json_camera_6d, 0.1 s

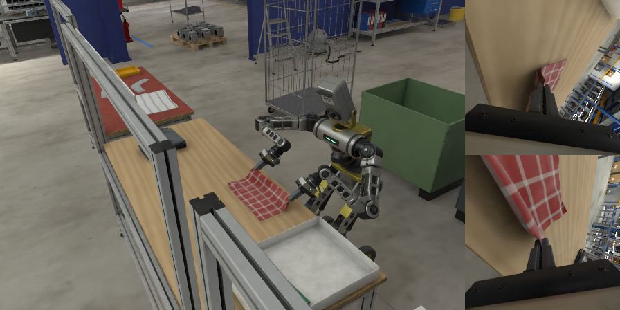R 131 79 2041, -72 65 26, -64 -45 -63, 3. L 289 215 1795, -72 64 27, -63 -45 -63, 3. Base. Camera 1977, -6 -86 -51
{"right": {"position": [0.131, 0.079, 2.041], "rotation": [0.289, 0.619, -0.731, -0.636, -0.447, -0.629], "gripper": 0.003}, "left": {"position": [0.289, 0.215, 1.795], "rotation": [0.279, 0.626, -0.728, -0.634, -0.449, -0.629], "gripper": 0.003}, "base": [0.000, 0.000, 0.000]}

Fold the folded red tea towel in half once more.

{"right": {"position": [0.141, 0.085, 2.049], "rotation": [0.284, 0.613, -0.737, -0.621, -0.468, -0.629], "gripper": 0.000}, "left": {"position": [0.299, 0.221, 1.804], "rotation": [0.274, 0.626, -0.730, -0.615, -0.469, -0.634], "gripper": 0.005}, "base": [0.000, 0.000, 0.000]}
